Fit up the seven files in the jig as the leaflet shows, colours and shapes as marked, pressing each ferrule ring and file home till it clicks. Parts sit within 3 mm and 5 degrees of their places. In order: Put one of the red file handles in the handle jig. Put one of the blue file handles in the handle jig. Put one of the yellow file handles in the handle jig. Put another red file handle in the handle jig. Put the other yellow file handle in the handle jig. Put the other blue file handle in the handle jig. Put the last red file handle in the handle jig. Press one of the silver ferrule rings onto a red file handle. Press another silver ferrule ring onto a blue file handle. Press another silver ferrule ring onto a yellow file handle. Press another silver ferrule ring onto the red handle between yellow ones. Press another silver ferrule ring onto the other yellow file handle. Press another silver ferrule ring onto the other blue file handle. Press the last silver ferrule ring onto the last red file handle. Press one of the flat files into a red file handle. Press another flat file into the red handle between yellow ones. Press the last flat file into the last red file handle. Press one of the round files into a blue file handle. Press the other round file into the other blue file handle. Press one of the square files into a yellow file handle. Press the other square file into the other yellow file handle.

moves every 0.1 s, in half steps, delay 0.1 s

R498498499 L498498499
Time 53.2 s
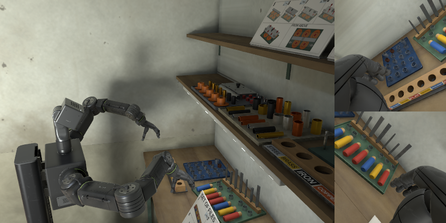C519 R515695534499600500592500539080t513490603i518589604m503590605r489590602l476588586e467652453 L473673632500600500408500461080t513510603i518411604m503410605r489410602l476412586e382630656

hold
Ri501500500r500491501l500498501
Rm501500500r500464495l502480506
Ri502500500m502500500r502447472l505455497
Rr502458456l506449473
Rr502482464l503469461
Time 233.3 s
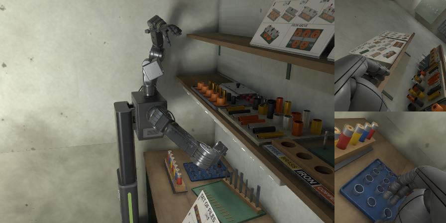C519 R558720631492599510473488596030t513518604i520561605m505561605r492534555l483533550e540657542 L508532631542580457462559571080t513510603i518411604m503410605r489410602l476412586e482561723

R542496514502528502500
R524498508
hold
hold
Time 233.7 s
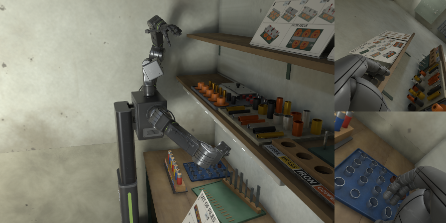C519 R567720634492599513492487599030t513518604i520561605m505561605r492534555l483533550e541657544 L508532631542580457462559571080t513510603i518411604m503410605r489410602l476412586e482561723

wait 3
B499500500
B490501497
B475503492
B460505487
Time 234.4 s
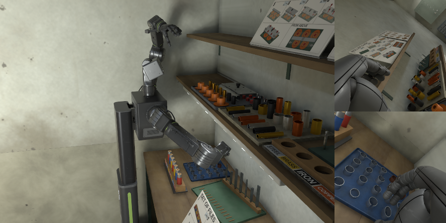C519 R567720634492599513492487599030t513518604i520561605m505561605r492534555l483533550e540657544 L508532631542580456462559571080t513510603i518411604m503410605r489410602l476412586e481561723

B454506485
B458505487
B471504491
hold
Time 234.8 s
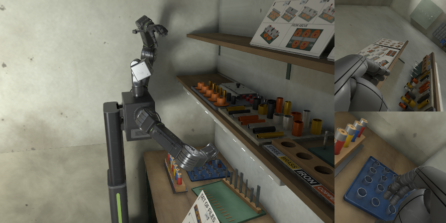C519 R547719627493599513495487599030t513518604i520561605m505561605r492534555l483533550e519657538 L486532626541579455465559573080t513510603i518411604m503410605r489410602l476412586e467560720

hold
R518508505
hold
hold
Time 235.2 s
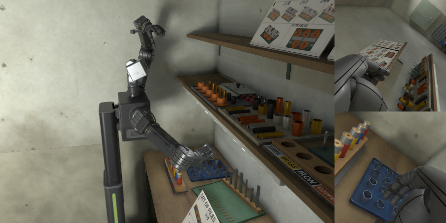C519 R547720627492599513496487599030t513518604i520561605m505561605r492534555l483533550e516658538 L489532627540580455465559573080t513510603i518411604m503410605r489410602l476412586e466561720

hold
hold
R500500502500502500500
hold
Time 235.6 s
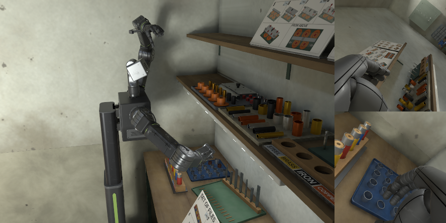C519 R545719626493599513496487599030t513518604i520561605m505561605r492534555l483533550e516657538 L485532626541579455466559573080t513510603i518411604m503410605r489410602l476412586e465560719

hold
hold
hold
L490498500
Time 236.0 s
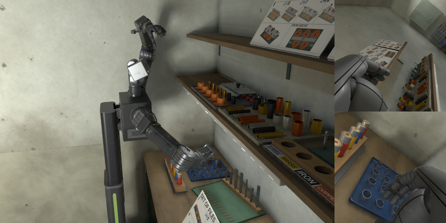C519 R546720627493599513497487599030t513518604i520561605m505561605r492534555l483533550e516657538 L488532627540580455465559573080t513510603i518411604m503410605r489410602l476412586e465561719

R496492502e502494502 L496492502e502494500
R500478502e502480502 L500480504e502480500
R502460502e502462502 L500460504e502464500
R500442500e500450500 L498444502e502450496
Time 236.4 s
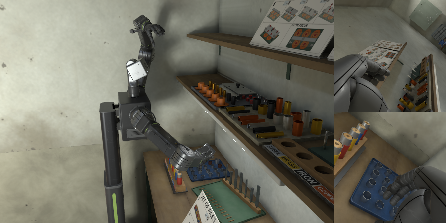C519 R546719627493599513497487599030t513518604i520561605m505561605r492534555l483533550e516656538 L487531627540580455465559573080t513510603i518411604m503410605r489410602l476412586e465560719

R496436500e500444498 L494436500e502444494
R494436500e500444500 L492438500e502444494
R496442500e502446500 L494442500e502446498
R498444502e502446502 L498444502e502446500
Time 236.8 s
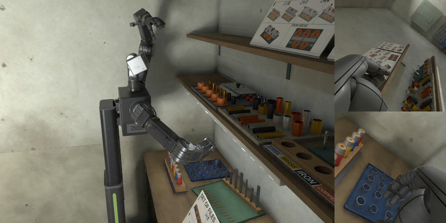C519 R546709626493599513497487599030t513518604i520561605m505561605r492534555l483533550e516647537 L487521627540580455465559573080t513510603i518411604m503410605r489410602l476412586e465551718

R500446502e502446502 L498446504e502446502
R498452502e500448502 L498452504e500448506
R498466502e500460504 L496466502e500456510
hold
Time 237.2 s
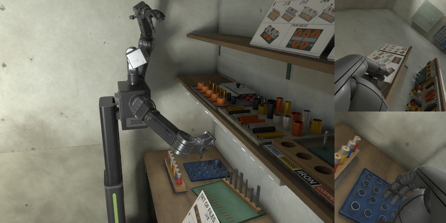C519 R546700627493599513497487599030t513518604i520561605m505561605r492534555l483533550e516638537 L487512627540580455465559573080t513510603i518411604m503410605r489410602l476412586e465542718

hold
hold
hold
R514488505502508504500
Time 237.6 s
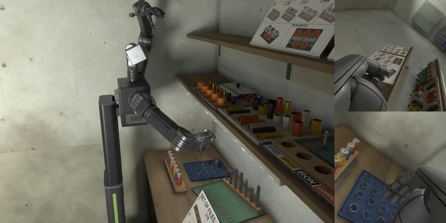C519 R546698627493599513497487599030t513518604i520561605m505561605r492534555l483533550e516636538 L487510627540580455465559573080t513510603i518411604m503410605r489410602l476412586e465539720

R534484511504518506500
R561502513510528510500
R575530517514534509500
R569562529522538511500
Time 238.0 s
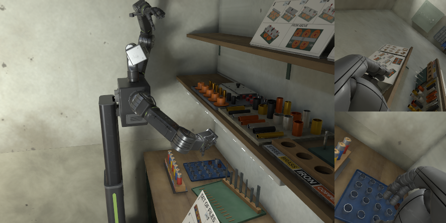C519 R551697628491598516505484599030t513518604i520561605m505561605r492534555l483533550e517636539 L487510626540580455465559573080t513510603i518411604m503410605r489410602l476412586e465539719

R552582544526538511500
R523580561529536513500
R499566570529534513500
R485538567527536513500e481554533
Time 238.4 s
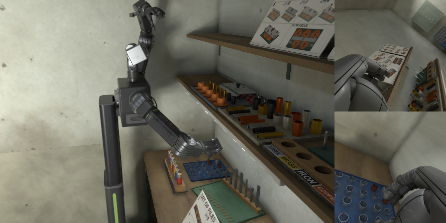C519 R561708634489594531527472592030t513518604i520561605m505561605r492534555l483533550e517647547 L487510627540580455465559573080t513510603i518411604m503410605r489410602l476412586e465539719

R479518559525536513500e481538519
R480500541521534513500e484520505
R483494525517528511500e488512499
R491494512510518508500e492504494
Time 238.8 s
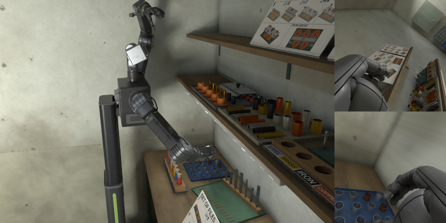C519 R558713645489588547547463580030t513518604i520561605m505561605r492534555l483533550e514654551 L487510627540580455465559573080t513510603i518411604m503410605r489410602l476412586e465539719

R494496504506510504500e496502496
R496498502
hold
hold
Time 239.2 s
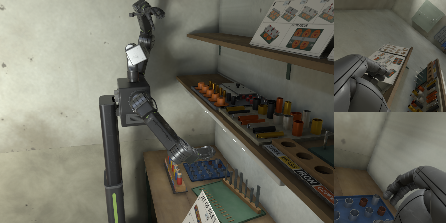C519 R558712646490585552554461574030t513518604i520561605m505561605r492534555l483533550e513655550 L487510627540580455465559573080t513510603i518411604m503410605r489410602l476412586e465539719

hold
Re486516505
R498498502e468536509
Re451554514
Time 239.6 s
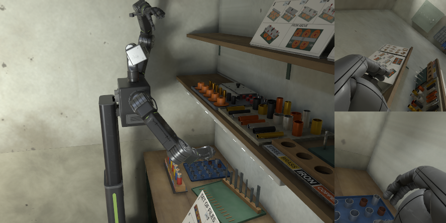C519 R557712647490585552554461574030t513518604i520561605m505561605r492534555l483533550e512655550 L487510627540580455465559573080t513510603i518411604m503410605r489410602l476412586e465539719

Re439564523
Re431568533
Re428570545
Re424570559
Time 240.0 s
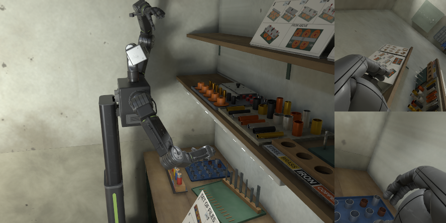C519 R558711647490585552554461574030t513518604i520561605m505561605r492534555l483533550e503665553 L487510627540580455465559573080t513510603i518411604m503410605r489410602l476412586e465539719

R498500500e425568571
Re426564585
Re430558599
Re437548611
